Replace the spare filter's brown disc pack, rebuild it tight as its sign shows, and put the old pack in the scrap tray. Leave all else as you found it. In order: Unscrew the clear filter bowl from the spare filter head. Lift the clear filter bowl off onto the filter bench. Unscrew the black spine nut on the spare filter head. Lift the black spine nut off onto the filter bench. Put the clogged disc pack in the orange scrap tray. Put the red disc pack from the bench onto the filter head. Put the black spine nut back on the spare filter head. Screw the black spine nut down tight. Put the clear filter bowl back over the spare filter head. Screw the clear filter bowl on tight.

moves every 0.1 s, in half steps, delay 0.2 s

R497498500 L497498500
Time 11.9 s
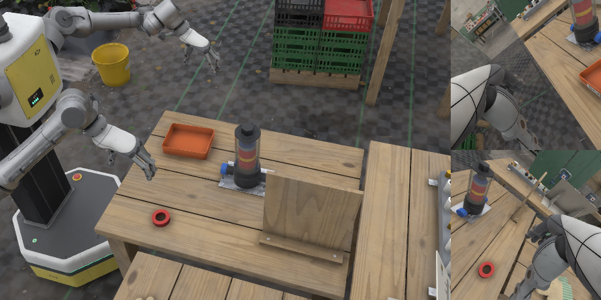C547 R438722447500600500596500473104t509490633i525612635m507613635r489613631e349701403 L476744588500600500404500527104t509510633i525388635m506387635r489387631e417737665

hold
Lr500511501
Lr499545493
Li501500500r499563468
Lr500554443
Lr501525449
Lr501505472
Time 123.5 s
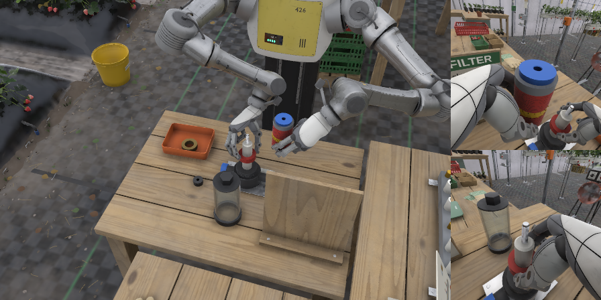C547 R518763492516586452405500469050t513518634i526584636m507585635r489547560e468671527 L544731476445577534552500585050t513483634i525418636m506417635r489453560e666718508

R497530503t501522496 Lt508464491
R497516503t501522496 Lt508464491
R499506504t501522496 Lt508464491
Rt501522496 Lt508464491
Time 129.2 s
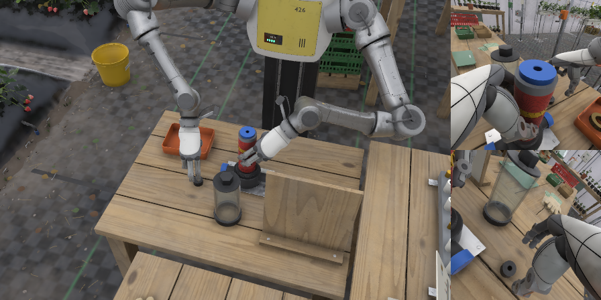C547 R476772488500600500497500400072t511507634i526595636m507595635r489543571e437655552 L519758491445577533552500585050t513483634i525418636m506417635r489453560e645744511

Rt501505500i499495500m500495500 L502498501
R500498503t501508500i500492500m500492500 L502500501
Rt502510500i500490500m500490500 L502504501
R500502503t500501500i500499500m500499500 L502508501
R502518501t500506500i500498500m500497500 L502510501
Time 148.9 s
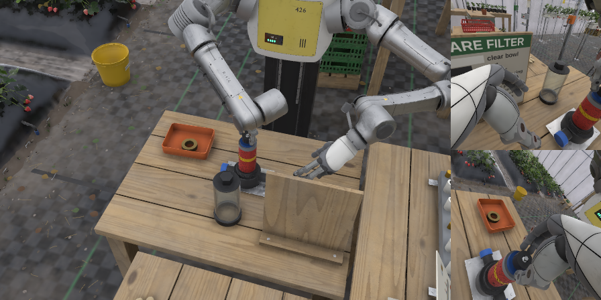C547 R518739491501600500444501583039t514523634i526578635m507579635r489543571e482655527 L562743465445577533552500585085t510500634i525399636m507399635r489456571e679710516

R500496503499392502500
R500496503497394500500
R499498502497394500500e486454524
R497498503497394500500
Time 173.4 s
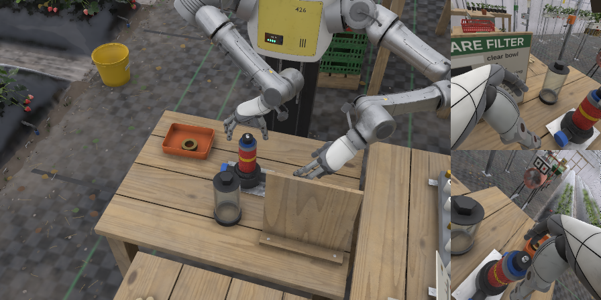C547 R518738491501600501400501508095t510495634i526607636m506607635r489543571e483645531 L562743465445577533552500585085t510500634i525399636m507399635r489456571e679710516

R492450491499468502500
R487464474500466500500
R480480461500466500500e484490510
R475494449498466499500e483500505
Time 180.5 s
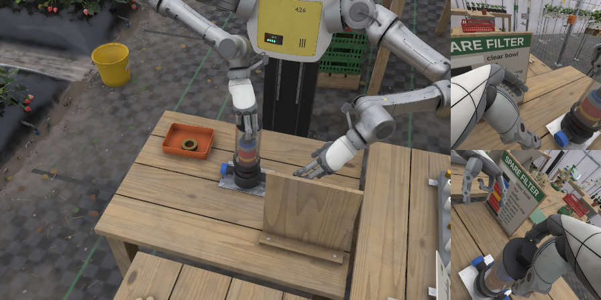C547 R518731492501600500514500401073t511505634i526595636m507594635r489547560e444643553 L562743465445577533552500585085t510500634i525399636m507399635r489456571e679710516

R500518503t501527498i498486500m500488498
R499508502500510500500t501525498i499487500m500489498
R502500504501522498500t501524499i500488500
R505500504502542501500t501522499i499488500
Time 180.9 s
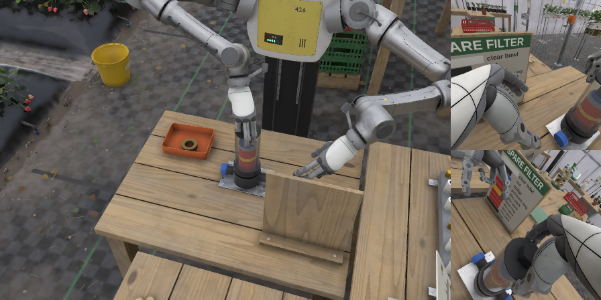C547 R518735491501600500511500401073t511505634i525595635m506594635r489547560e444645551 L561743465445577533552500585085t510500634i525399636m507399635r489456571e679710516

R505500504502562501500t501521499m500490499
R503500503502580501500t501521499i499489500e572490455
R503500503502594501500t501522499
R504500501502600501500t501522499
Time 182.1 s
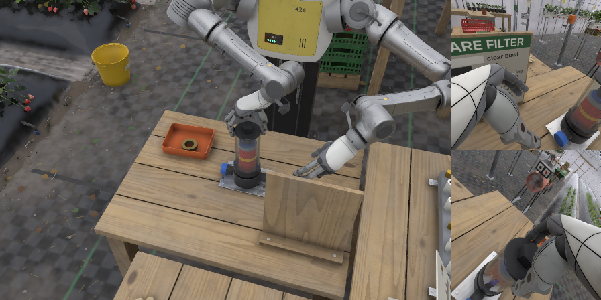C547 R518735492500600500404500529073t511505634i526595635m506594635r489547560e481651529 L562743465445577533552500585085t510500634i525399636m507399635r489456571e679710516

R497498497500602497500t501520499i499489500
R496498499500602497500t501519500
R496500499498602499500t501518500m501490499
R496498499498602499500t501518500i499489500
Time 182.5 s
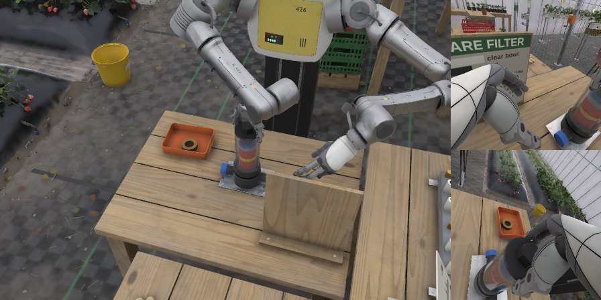C547 R519735492500600500451500587073t511505634i525596635m506594635r489547560e478659527 L562743465445577533552500585085t510500634i525399636m507399635r489456571e679710516

R494498501500602497500t501521499i499488500m501489499
R493498499500602497500t502524498i499487500m500488498
R493498502500602497500t502526498i499486500m500487498
R493498502498604499500t502525498
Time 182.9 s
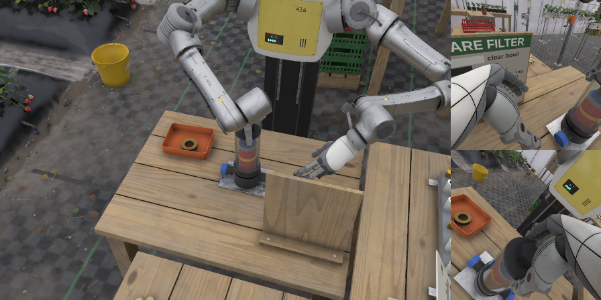C547 R519735491500600500525500597073t511506634i526596635m506595635r489547560e465665530 L562743465445577533552500585085t510500634i525399636m507399635r489456571e679710516

R493498502500602500500t502524499m500488499
R493498505500602497500t502523499i499487500e422488552
R493498505498602499500t502522499m500489499e427476559
R495498506498602499500t502523499i499488500e441466558
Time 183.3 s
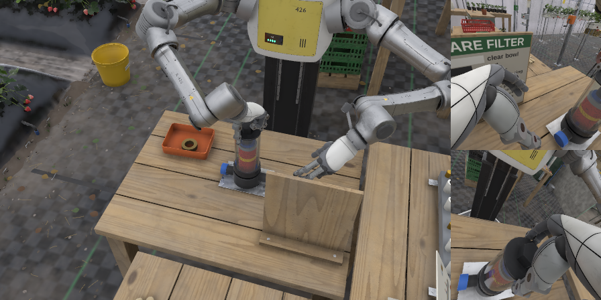C547 R519735491499600501586500551073t511505634i526595635m506594635r489547560e448663539 L562743465445576533552500585085t510500634i525399636m507399635r489456571e679710516

R495498506498602499500t502523499i499487500
R497496507498594499500t502523499
R498498506498580499500t502523499
R498498506498560499500t502524498m501488498
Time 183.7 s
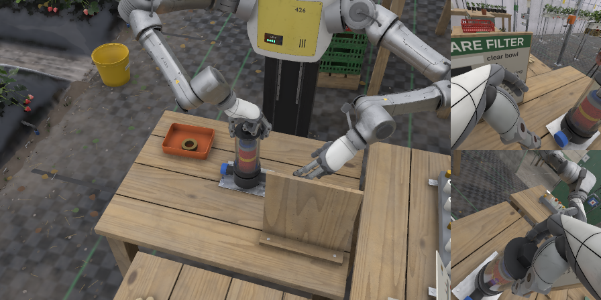C547 R518736491500600501598500479073t511505634i525595635m506594635r489547560e439653551 L562743465445576533552500585085t510500634i525399636m507399635r489456571e679710516

R499498507500542500500t502524498
R499498507500524500500t502524499
Rt502523499
R499498507t502522499i499488500m500489499
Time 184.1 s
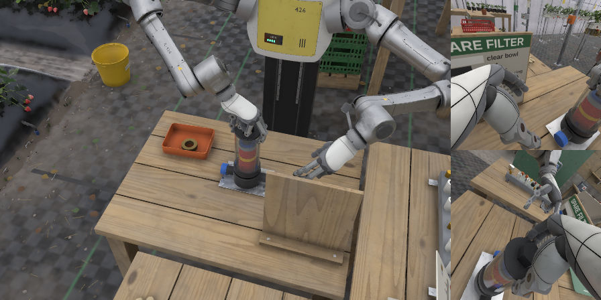C547 R518736491501600500585499448073t511505634i526595635m506594635r489547560e441644555 L562743465445576534552500585085t510500634i525399636m507399635r489456571e679710516

Rt502521499
R499500507t501516500i499491500m500492499
Rt500505500i500497500m500497500
R501502506502498501500t500499500i500501500m501500500
R501502506502492501500m500501500
R499500507500484500500i500501500
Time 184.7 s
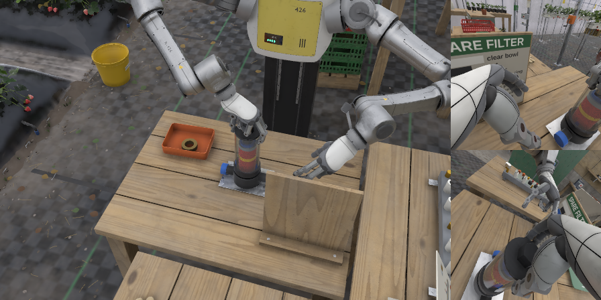C547 R518736491500600500585500448075t511504634i526596635m506595636r489547560e441643555 L562743465445577533552500585085t510500634i525399636m507399635r489456571e679710516

R499500504500464500500t500500501i500501500m500501500
R497498503500440500500t500498500i500503500m501502500
R499500502500416500500t499495500i500505500m501507500r500499503
R499500502500398500500t499496499r500497506
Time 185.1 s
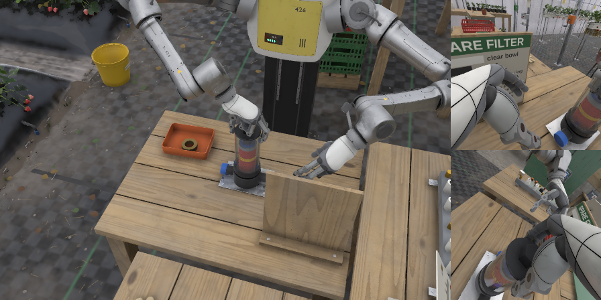C547 R518736492500600500596500474080t511502634i526598635m506598636r489547560e438652552 L562743465445577533552500585085t510500634i525399636m507399635r489456571e679710516

R499498502501392498500t500498500i500502500r500497507
R502498501501392498500m500500499r500498507
R503498503500392500500t500501500m500499500
R502498504499390502500r500500503
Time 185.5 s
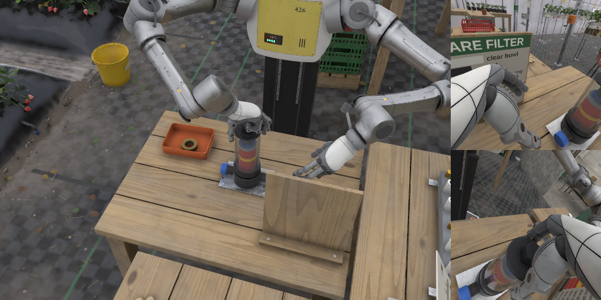C547 R518736491501600500586499551088t510499634i526602635m507603635r489544568e447665540 L561743465445577533552500585085t510500634i525399636m507399635r489456571e679710516

R500498503500390503500r500500502e600502447
R500498503499392504500
R500498503499392504500
R499496502497390503500
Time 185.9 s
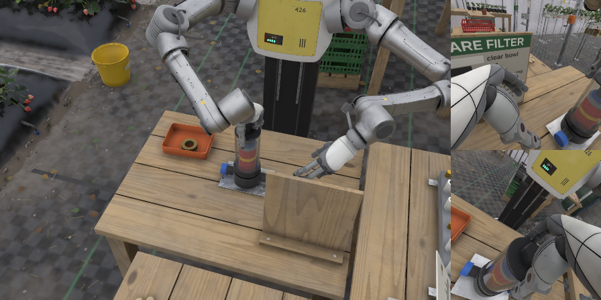C547 R518736492502600500520500598086t510500634i526602635m507602635r489543571e465666529 L562743465445577533552500585085t510500634i525399636m507399635r489456571e679710516

R499496502497390503500e573460487
R500498503497392503500e567442497
R499496504497392503500
R497496503497390503500
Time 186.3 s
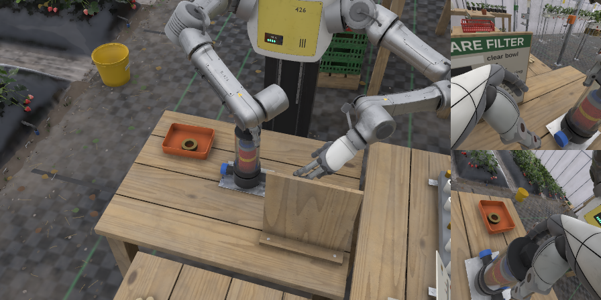C547 R518736491502600500441501581086t510500634i526602635m507602635r489543571e479658527 L562743465445577533552500585085t510500634i525399636m507399635r489456571e679710516

R497496500499390502500
R496498502499392502500e498454519
R497498503497392500500
R500496503497390500500
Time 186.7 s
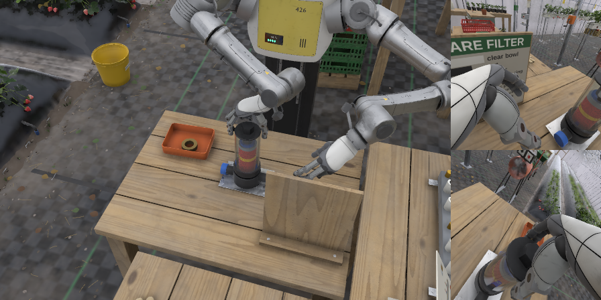C547 R518736492501600501401501511086t510500634i526602635m507602635r489543571e480648530 L562743465445577533552500585085t510500634i525399636m507399635r489456571e679710516

R500496503497390500500e443480529
R497496503500392500500
R497498503500392500500
R497498503498392499500
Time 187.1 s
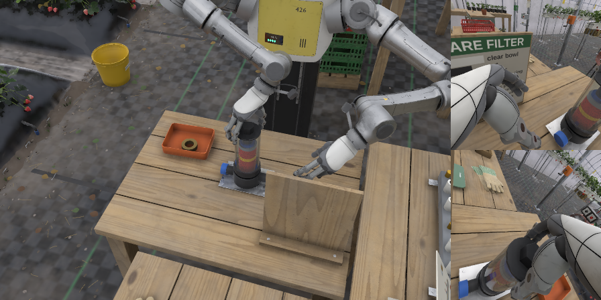C547 R518736492500600501425500433086t510500634i526602635m507602635r489543571e469642537 L562743465445576533552500585085t510500634i525399636m507399635r489456571e679710516

R499498504500392497500e406504553
R497498503500394497500
R497498503500406497500
R497498503500420497500
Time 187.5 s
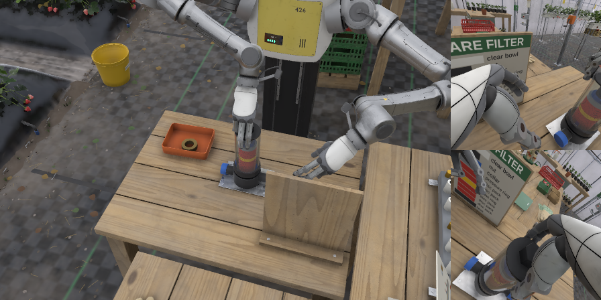C547 R518736492499600501498501400086t510500634i526602635m507602635r489543571e450642548 L562743465445577533552500585085t510500634i525399636m507399635r489456571e679710516

R499498502501440496500e458520523
R497498500499458494500
R499498502498478496500
hold
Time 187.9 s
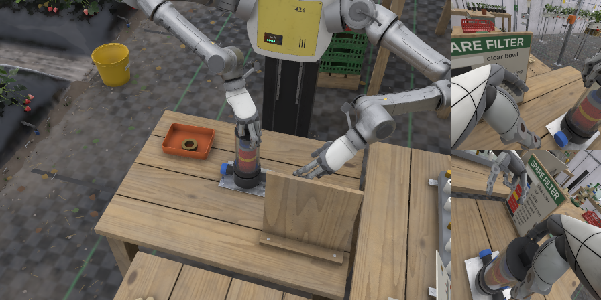C547 R518736492499600500546501411086t510500634i526602635m507602635r489543571e440646554 L562743465445577533552500585085t510500634i525399636m507399635r489456571e679710516

hold
R499498502501502498500t500502500i500498500m500499500
Rt501505500i500495500m500495500
R499500502501504498500i500495500
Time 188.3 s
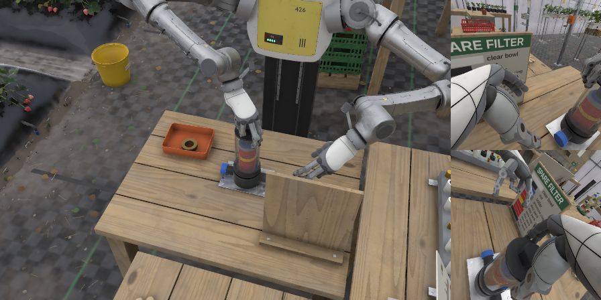C547 R518736491500600500548500412086t510500634i526602635m507602636r489543571e439647554 L562743465445577533552500585085t510500634i525399636m507399635r489456571e679710516

R500500503500506500500t501505500i500495500m500495500
R499498504500510500500t500499500i500496500m500495500
R500498503500518500500t501517500i499492500m500493499r500500499
R502500504500538500500t502534497i499484500m500485498r500500497
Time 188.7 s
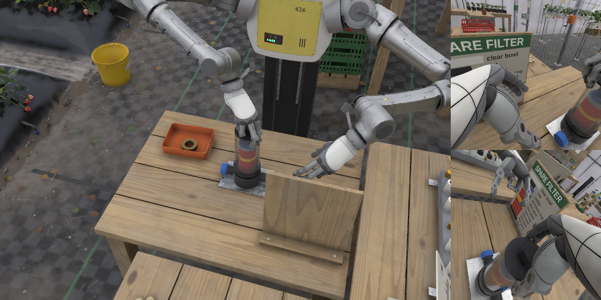C547 R518736491500600500544500410077t511503634i526597635m507597636r489543571e440646554 L562743465445577533552500585085t510500634i525399636m507399635r489456571e679710516

R501498506500562500500t503544493i498480499m500481497
R500498503500584500500t502538495i499482500m500484498r500500497e567476462
R502498501500600503500t502534495i498481499r500500497
R502498501500608503500t502530497i499484500m500486498r500500497
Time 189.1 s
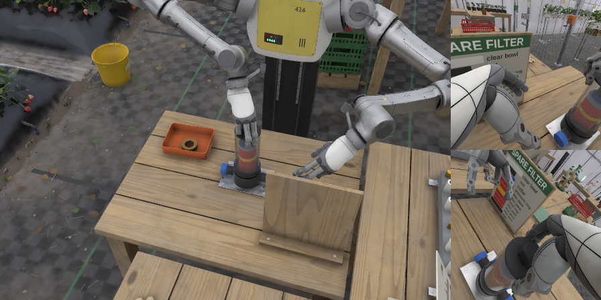C547 R518736492502600501501501400073t511506634i526596635m507595635r489543568e448642549 L561743465445577533552500585085t510500634i525399636m507399635r489456571e679710516

R502498501500610503500t501526498i498486500m500488499r500500497
R500498500500610503500t501522499i499488500m500490499r500501497e595506449
R500498500500610503500t501520499i499490500m500491499r500501497
R500498500502610501500t501519499m500492499r500501497
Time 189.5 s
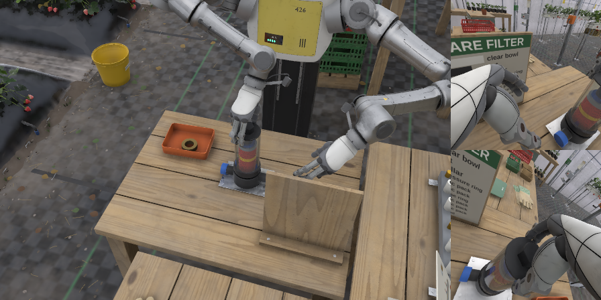C547 R518736492501600500427501431074t511505634i526595635m507595635r489544564e468641538 L562743465445577533552500585085t510500634i525399636m507399635r489456571e679710516

R500498500502608501500t501522499i499490500m500491499
R500496500502608501500t501523499i499489500r500501498
R500496500500610500500t501523499
R499498502500610500500t501523499r500502499e525532482
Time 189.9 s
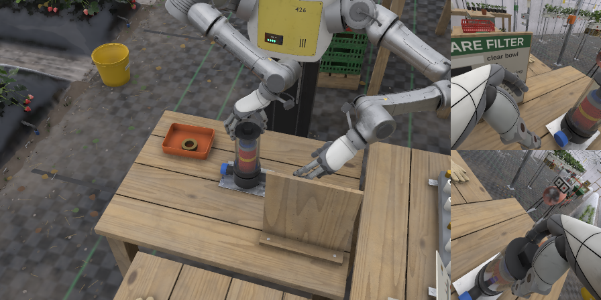C547 R518736492500600500400500507074t511505634i526596635m506595635r489545561e479649530 L562743465445577533552500585085t510500634i525399636m507399635r489456571e679710516

R497496500500610500500t501523499i499488500m500490499e518524487
R498496499500608500500t501524499
R497496500501608498500t501524499m500489499
R496496502501610498500t501525498i499486500m500488498e460536499
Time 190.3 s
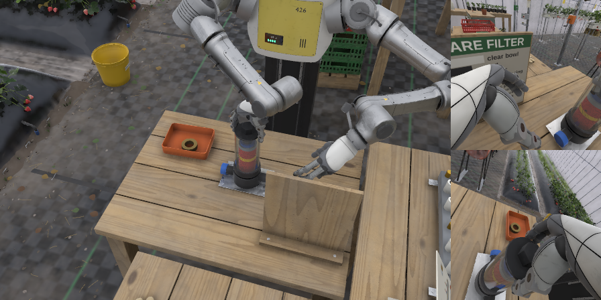C547 R519736492500600500438500578074t511506634i526596636m506596636r489547560e481655527 L562743465445577533552500585085t510500634i525399636m507399635r489456571e679710516

R496496502500610500500t501527498i499485500m500487498
R496496502500610500500t501528497
R496496502500610497500t501528497
R496496502500610497500t501527497
